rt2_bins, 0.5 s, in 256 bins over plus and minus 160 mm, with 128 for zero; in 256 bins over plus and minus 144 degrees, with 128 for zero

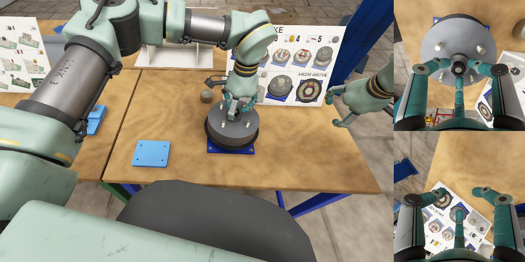R 552 -327 165, 41 -9 -91, -26 94 -21, 56, tips 0 -36 146, 31 18 146, -31 18 147. L 509 -18 137, 0 0 -100, 67 74 0, 39, tips 0 27 147, 24 -14 146, -24 -14 146. Base. Head 13 54. Camera 98 14 564, 57 13 -81, 22 -97 0

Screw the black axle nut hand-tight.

0 128 128 128 128 128 128 155 128 128 128 128 128 128 128 128 128 127 128 128 128 128 173 184 128 128 128 128 128 128 128 128 128 128 128 128 128 128
